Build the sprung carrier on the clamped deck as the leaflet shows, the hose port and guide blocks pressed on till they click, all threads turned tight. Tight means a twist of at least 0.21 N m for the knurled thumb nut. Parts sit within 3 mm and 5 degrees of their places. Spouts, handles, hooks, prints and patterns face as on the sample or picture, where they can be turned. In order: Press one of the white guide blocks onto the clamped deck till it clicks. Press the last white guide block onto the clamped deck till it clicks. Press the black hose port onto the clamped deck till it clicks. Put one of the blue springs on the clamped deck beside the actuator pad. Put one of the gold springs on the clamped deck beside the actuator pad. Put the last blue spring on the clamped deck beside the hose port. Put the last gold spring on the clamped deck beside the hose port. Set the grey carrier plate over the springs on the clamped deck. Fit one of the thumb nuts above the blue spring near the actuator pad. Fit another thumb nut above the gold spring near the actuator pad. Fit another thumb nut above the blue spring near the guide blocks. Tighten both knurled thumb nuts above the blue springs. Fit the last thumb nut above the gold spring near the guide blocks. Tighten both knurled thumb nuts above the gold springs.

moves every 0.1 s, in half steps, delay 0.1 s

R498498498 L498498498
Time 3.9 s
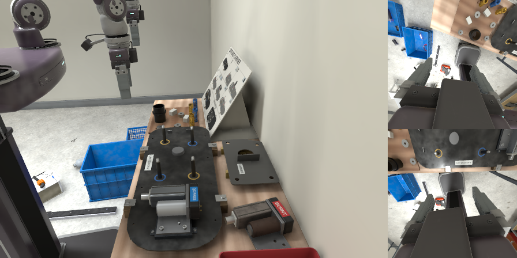C529 R444573437499600500516500401094e417454418 L437554535500600500517500401094e396448506

B502497494
B508488479
B515478461
B518471451
B518472452
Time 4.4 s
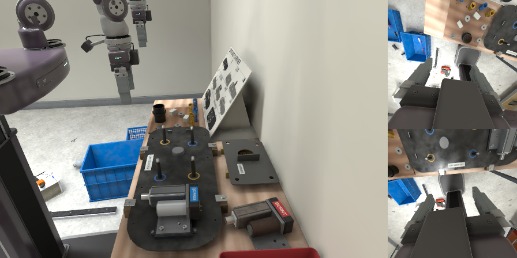C529 R448572426500600500509500400094e420454410 L449554524500600500509500400094e404448500

B514479464
B507490482
hold
hold
hold
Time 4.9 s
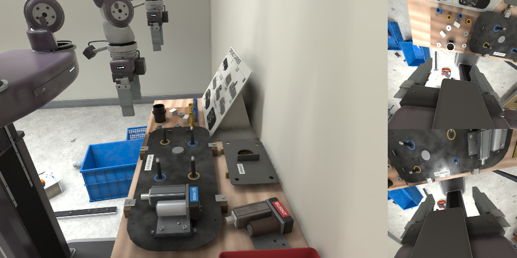C529 R453573410499600500500500400094e423453395 L463554508500600500500500400094e417448486

hold
hold
hold
hold
hold
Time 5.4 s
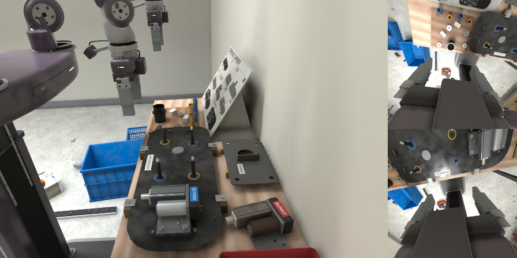C529 R454573410499600500500500400094e424454396 L463554508500600500500500400094e417448487

hold
R501498478 L475504500
R505500452 L453510498
R507498424 L445512498
R508498401 L449510499
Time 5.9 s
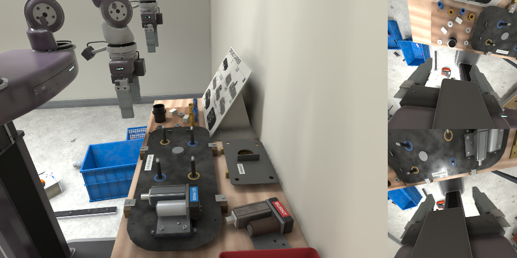C529 R455573404499600501500501400094e424453393 L457556509500600500500500400094e415447487

R509498391 L467504499500498500500
R511498388
R514498386
R512498386496498499500
R510498385
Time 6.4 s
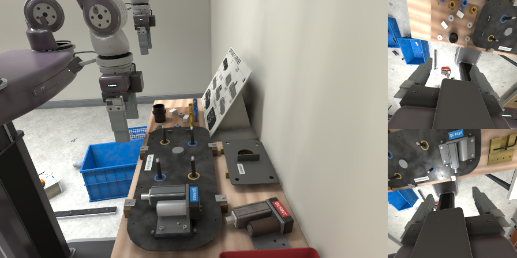C529 R458572375500600501500501400094e426452377 L451557509500600500501500400094e412446487

R510498385
R509498389
R509498397
R509496418
R505498444
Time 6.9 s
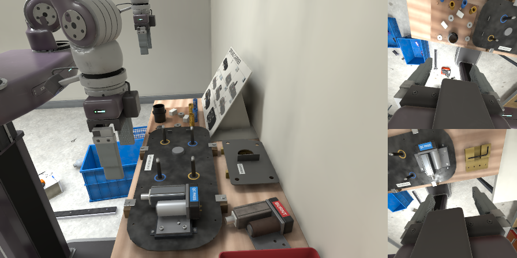C529 R462572347500600501501501400094e427455360 L451557508500600500501500400094e412446487

R500498473
R498498491
hold
hold
hold
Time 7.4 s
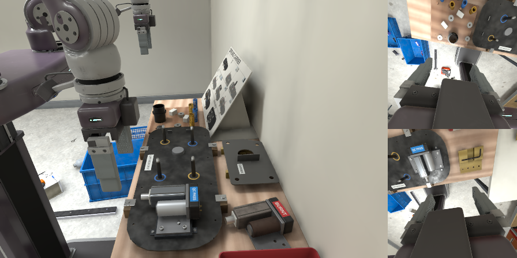C529 R462572341500600500501500400094e427456357 L451557508500600500501500400094e412446487

hold
hold
hold
R496496501 L496498501
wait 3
R498500500
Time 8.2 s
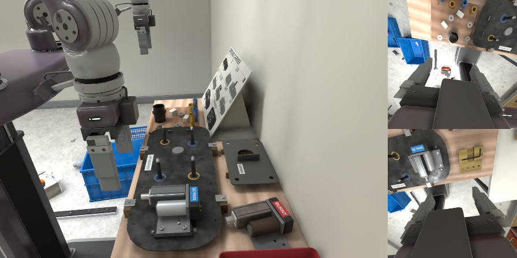C529 R462572341500600500501500400094e427455357 L451557509500600500501500400094e412446487

R498508500e502508498 L498508500e500508500
R498522500e502524498 L498522500e500524500
R498536500e502538498 L498536500e502536500
R498548500e505546497 L498548502e505544503
R498546500e504546499 L498548502e505544503
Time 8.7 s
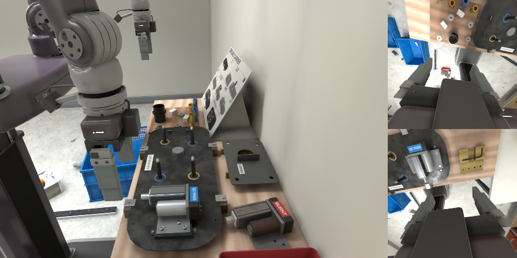C529 R462578341500600500501500400094e427460356 L451563508500600500501500400094e412451487

R498540500e500540500 L498540500e500540500
R498536500e500538500 L498536500e498538500
R498536502e500538500 L496536499e498538500
R498536502e500538502 L498536500e498538500
R498534500e498538502 L498534500e498538500
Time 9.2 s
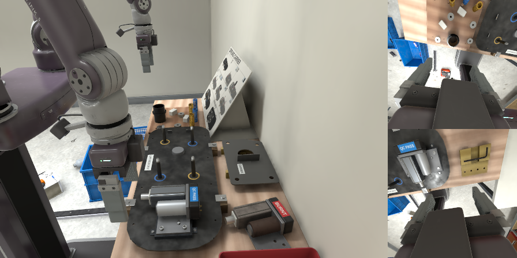C529 R462590341500600500501500400094e428472356 L451575508500600500501500400094e413462487

R498526500e493534503 L498526502e493534496
hold
hold
hold
hold
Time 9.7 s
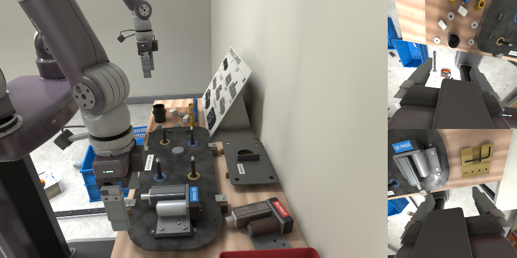C529 R462594341500600500501500400094e427478357 L451579509500600500501500400094e411469487

hold
L512500511500508500460
L528500523500514500460
L546500539500522500460
L559506548500530498500
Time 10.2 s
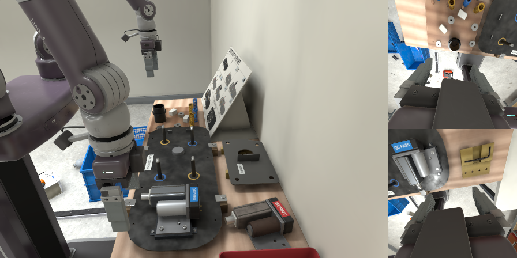C529 R462594341500600500501500400094e427478357 L456580512499600500494500400094e414470488

L557528546500534498500
L546552539500534498484
L532570530500534498500
L520580519502534498500
L510584510502534498500
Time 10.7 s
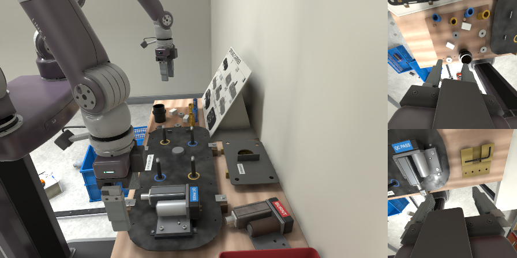C529 R462594341500600500501500400094e427478357 L468592523499600499463499407048e427481498

L505582503500532498500
L502570502500528498500
L500554502500522498500
L498536500500514498500
L498522498
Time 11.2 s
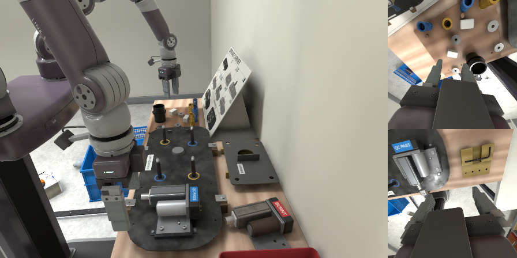C529 R462594341500600500501500400094e427478357 L470611524499600499441499419048e437495504

L497510497502502498500
hold
L498498500500500500500
hold
hold
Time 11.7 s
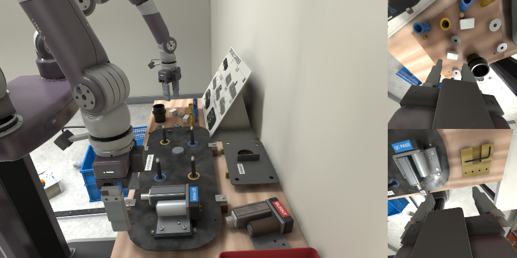C529 R462594341500600500501500400094e427478357 L470613524500600500439500421048e438497504

hold
L498516500
L496532499500498500500
L498536500
L500534500500498498500
L498532500
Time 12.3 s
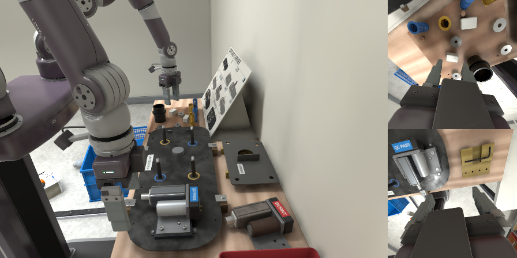C529 R462594341500600500501500400094e427478357 L470619524500600500440500420048e440501505

L498530500
L498530500
L498530500
L498528500
L498526500
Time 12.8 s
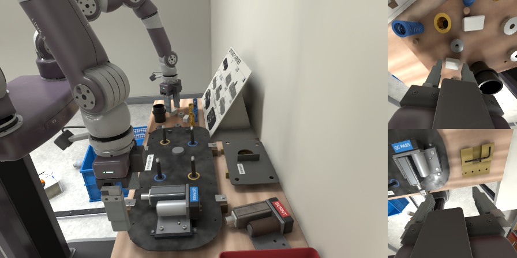C529 R462594341500600500501500400094e427478357 L470627524500600500440500420048e443508507

L498516500
L498504500
hold
hold
hold
hold
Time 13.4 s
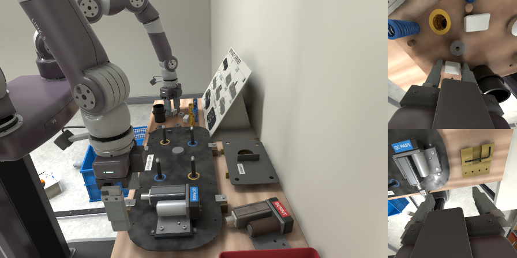C529 R462594341500600500501500400094e427478357 L470632524500600500440500420048e444511508

L498498500500500500460
L498498500500500500460
L498498500500500500460
L500498500500500500490
L500498500500500500490
L498498500500500500490
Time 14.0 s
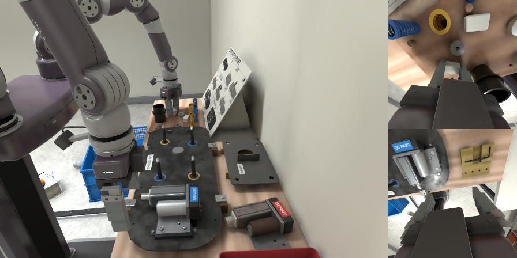C529 R462594341500600500501500400094e427478357 L470632524500600500440500420035e444511508

hold
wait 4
L498480500500504498500
L498458498500512498500
L498436489500522500500
L498422481500530502500
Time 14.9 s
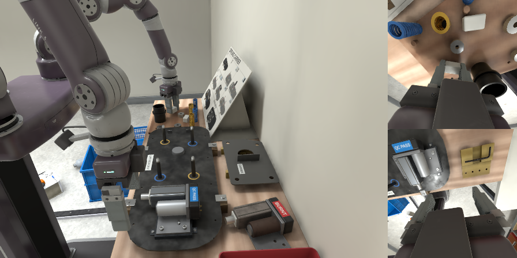C529 R462594342500600500501500400094e427478357 L470628524501600500437501422035e442508507

L496424462500532502500
L496434444500534500500
L497458425500536500500
L497478413500536502500
L499492407498536502500
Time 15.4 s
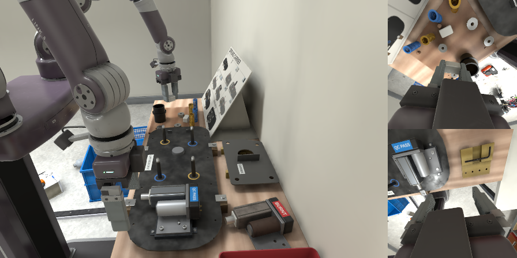C529 R462594341500600500501500400094e427478357 L470611512501600501417501445035e438492496

L497498407498536500500
L497500407498536500500
L497500407498536500500
L496500409498534500500
L497502415498532500500
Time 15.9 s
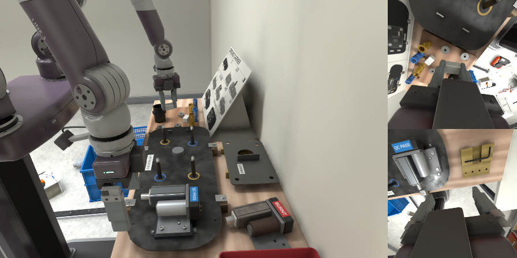C529 R462594341500600500501500400094e427478357 L470610487501600501403501475035e439489481

L498506428498528500500
L497510442498522500500
L497514467500514500500
L497516487500508502500
L498510498
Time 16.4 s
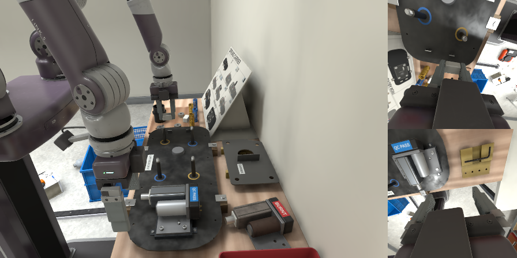C529 R462595341500600500501500400094e427478357 L470612469501600501400501498035e441490470

hold
L498498500
hold
hold
hold
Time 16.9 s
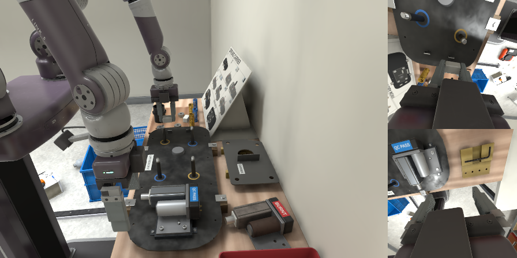C529 R462594341500600500501500400094e427478357 L470613469500600500400500499035e442491469

hold
L502520500
L504538499
L502544500
L500540500498500498500
L498532502
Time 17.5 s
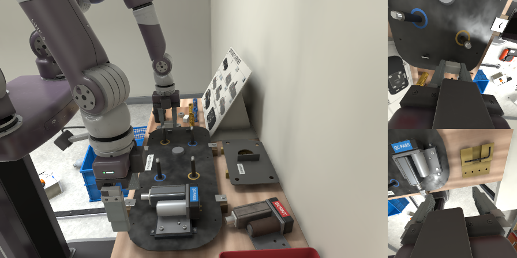C529 R462595341500600500501500400094e427478357 L471620469500600500400500499035e446497469

L496522501
L498512502
hold
hold
L498504502
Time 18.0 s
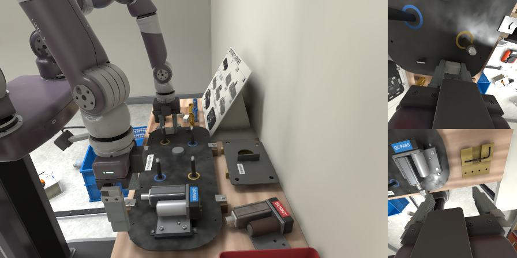C529 R462595341500600500501500400094e427478357 L471626469501600499400501499035e448502469

L498510502
L498516502
L498520502
L498520502
hold
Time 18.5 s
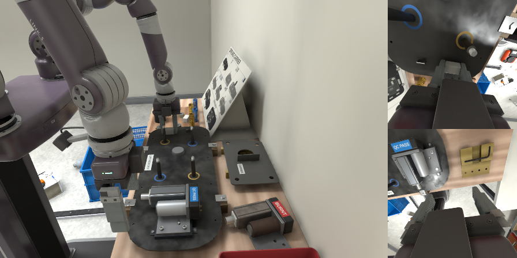C529 R462595341500600500501500400094e427478357 L471626469500600500400500499035e449502469

hold
L498512502
L498504502
L498500502
L498498502
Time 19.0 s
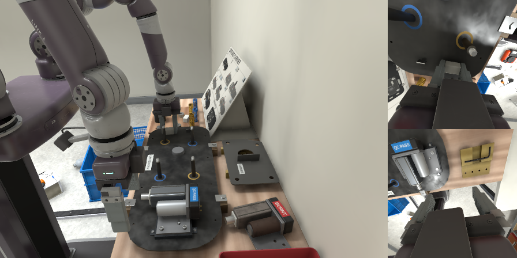C529 R462595341500600500501500400094e427478357 L471626469500600500400500499035e448502469

hold
hold
hold
L500498502500500500513
hold
hold
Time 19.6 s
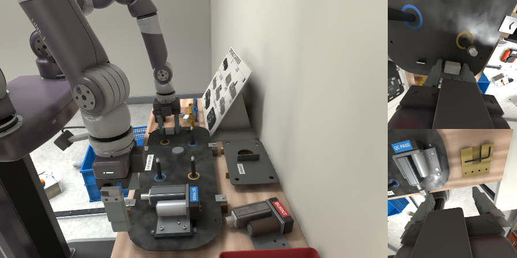C529 R462594341500600500501500400094e427478357 L471626469500600500400500499048e448502469

hold
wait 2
L498482502500496500500
L497464503500490500500
L502458511500478498500
L506462520500468500500
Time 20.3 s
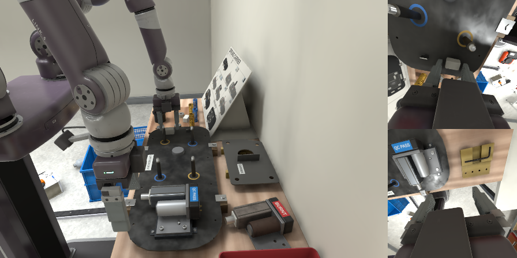C529 R462594341500600500501500400094e427478357 L471621469501600500400501494048e446499469

L511470531500462500500
L516478539500462500500
L517484543500462500500
L514490544500464500500
L514494544500464500500
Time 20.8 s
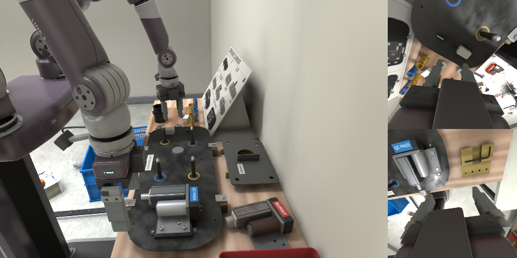C529 R462595341500600500501500400094e427478357 L475615479501600500408501460048e444494475

L517494543500462500500
L517496543502462500500
L516498545502464500500
L516500545500464500500
L516500545500462500500
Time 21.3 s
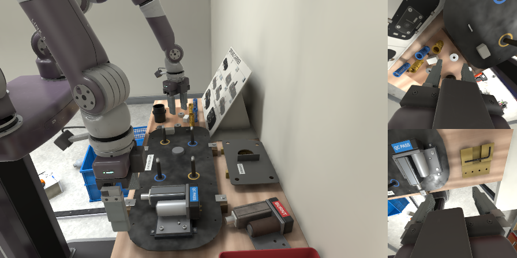C529 R462594341500600500501500400094e427478357 L479614491500600500428500431048e444496483

L514502544500462500500
L517502543500462500500
L515504542502464500500
L515506540502466498500
L510510527500476498500
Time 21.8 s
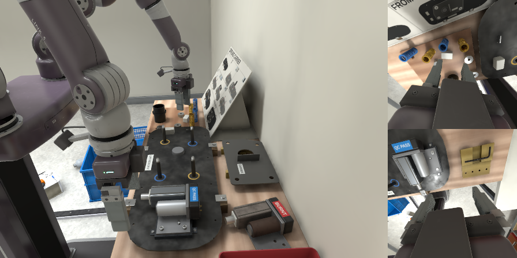C529 R462594341500600500501500400094e427478357 L484615503500600500457500410048e446500490

L503514513500486500500
L499508504
hold
L498498500500500498500
hold
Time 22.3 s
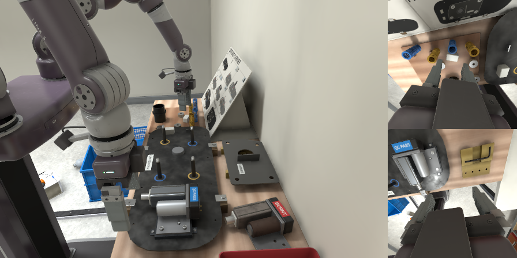C529 R462594341500600500501500400094e427478357 L485617505500600500465500406048e447503492

hold
L500498500500500500496
hold
L498502500
L500516500
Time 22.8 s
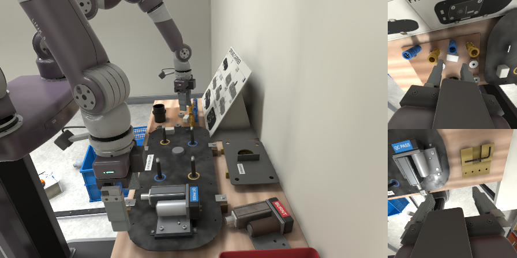C529 R462594341500600500501500400094e427478357 L485617505500600500466500406044e447503492

L502528500
L502534500
L500532500
L498530500500500500500
L498528500
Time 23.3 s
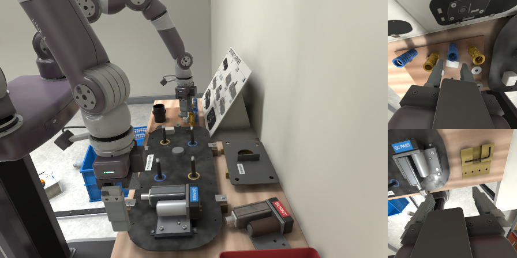C529 R462594341500600500501500400094e427478357 L486625506500600500466500406044e450509493

L496528499
L496526499
L498516500
hold
hold
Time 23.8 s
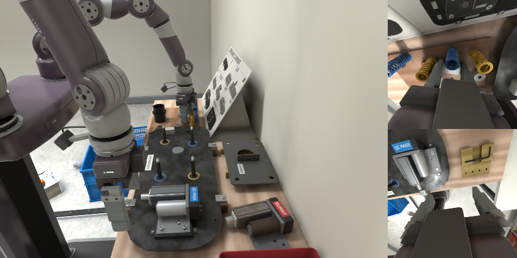C529 R462594341500600500501500400094e427478357 L486632505500600500465500406044e452514494

hold
L498498500500500500460
L498498502500500500460
L498498502500500500465
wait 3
L500476500
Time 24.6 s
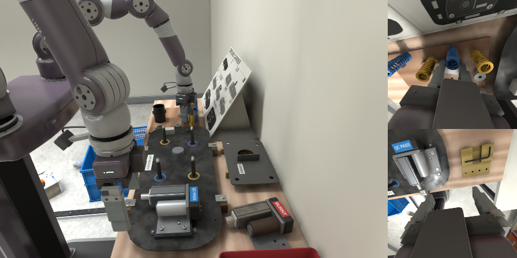C529 R462594341500600500501500400094e427478357 L486632506500600500465500406035e452514494

L500454500
L498438500
L497436497500504500500
L499438496500518500500
L500446492500532502500
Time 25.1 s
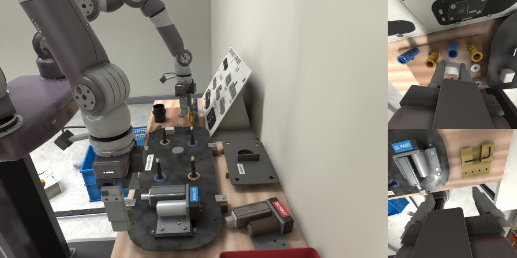C529 R462594341500600500501500400094e427478357 L486622506500600500465501406035e448505492

L500454482500538502500
L500460471500538500500
L501472461500538500500
L500482455500538500500
L503492451498538500500
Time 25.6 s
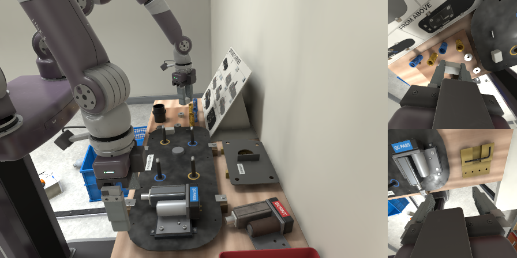C529 R462594341500600500501500400094e427478357 L486609499500600501436501423035e445496487

L503498449498538500500
L501498449500538500500
L501498449500540500500
L501498449498538500500
L501498451498538500500
